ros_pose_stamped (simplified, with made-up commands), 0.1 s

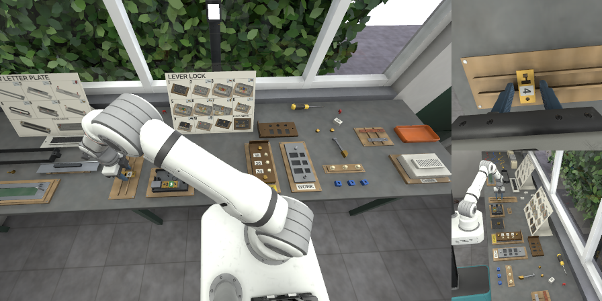R 362 569 28, 0 1 -100, 100 -2 0, 45. Base. Camera -7 146 742, 54 -4 -84, -7 -100 0
pose: {position: {x: 0.3618, y: 0.5692, z: 0.0284}, orientation: {x: -0.715, y: -0.699, z: -0.004, w: 0.001}}
gripper: {position: 0.0452}
base: {forward: 0.0000, left: 0.0000, turn_left: 0.000}

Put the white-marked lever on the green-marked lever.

pose: {position: {x: 0.3616, y: 0.5693, z: 0.0249}, orientation: {x: -0.715, y: -0.699, z: -0.004, w: 0.001}}
